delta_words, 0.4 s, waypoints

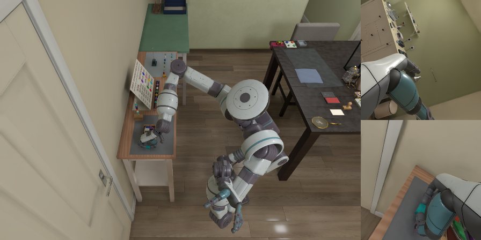R -244 1427 973, -4 100 0, -100 -4 4, 14, tips 25 34 133, 26 81 135, 9 54 84. L 165 1015 343, -59 -17 -79, -78 -11 61, 119, tips 21 13 152, 30 -130 154, 6 -130 154. Base. Camera 1434, 0 76 65, 100 1 0

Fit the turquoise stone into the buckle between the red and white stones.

R left 1 up 27 away 6 ccw 1 close 14t500508497i501491496m500500496 L right 0 B500500500
